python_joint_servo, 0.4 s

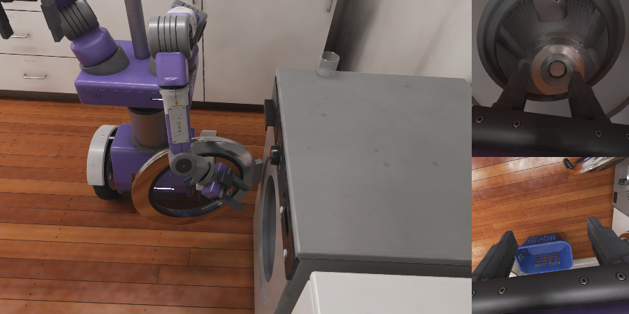R joints -31 17 -3 78 -17 95 28, 402 -88 1039, 0 0 -100, 0 100 0, 94. L joints -8 65 -26 98 -77 46 136, 462 373 587, 2 74 -67, -94 25 25, 52. Torso joints 21. Camera 1048 329 1383, -68 2 -73, -2 100 5
right.servo_j([-0.537, 0.288, -0.046, 1.360, -0.295, 1.660, 0.492])
right.gripper.move(0.094)
left.servo_j([-0.141, 1.137, -0.453, 1.717, -1.346, 0.799, 2.374])
left.gripper.move(0.052)
torso.move(0.021)

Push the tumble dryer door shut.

left.servo_j([-0.189, 1.064, -0.417, 1.775, -1.288, 0.840, 2.307])
